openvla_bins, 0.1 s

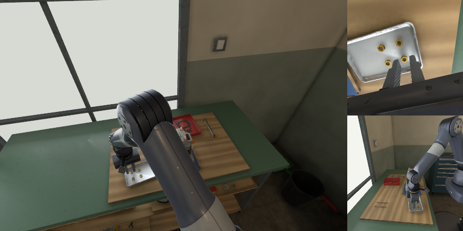R -207 262 788, 1 76 65, -92 26 -29, 21. Base. Camera 757, 0 -76 -65

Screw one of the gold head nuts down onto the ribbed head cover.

128 130 129 128 128 128 48 128 128 128
